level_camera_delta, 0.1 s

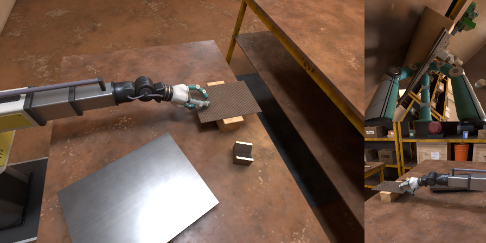R 116 597 514, 92 37 13, 37 -93 5, 21, tips 0 -17 147, 16 10 146, -17 10 147. Camera 677, 4 82 57, 100 -4 0

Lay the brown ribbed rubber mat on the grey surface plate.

R500500500500500500491t500505500i496497500m504497500
